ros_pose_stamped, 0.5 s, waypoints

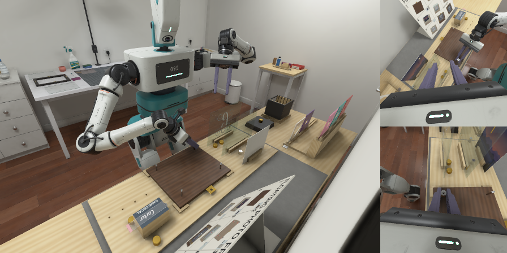R 351 -39 58, 12 66 -74, 98 -19 0, 17. L 374 91 311, 35 -45 -82, -79 -61 0, 41. Base. Camera 864 -563 626, -61 58 -53, 68 74 3
right_pose: {position: {x: 0.3514, y: -0.0390, z: 0.0577}, orientation: {x: -0.719, y: -0.595, z: -0.276, w: 0.229}}
right_gripper: {position: 0.0167}
left_pose: {position: {x: 0.3738, y: 0.0906, z: 0.3108}, orientation: {x: 0.857, y: -0.419, z: 0.271, w: 0.132}}
left_gripper: {position: 0.0413}
base: {forward: 0.0000, left: 0.0000, turn_left: 0.000}

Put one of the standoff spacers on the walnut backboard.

right_pose: {position: {x: 0.3516, y: -0.0388, z: 0.0450}, orientation: {x: -0.720, y: -0.595, z: -0.276, w: 0.228}}
right_gripper: {position: 0.0337}
left_pose: {position: {x: 0.3735, y: 0.0908, z: 0.3108}, orientation: {x: 0.857, y: -0.419, z: 0.271, w: 0.132}}
base: {forward: -0.0001, left: 0.0000, turn_left: 0.000}
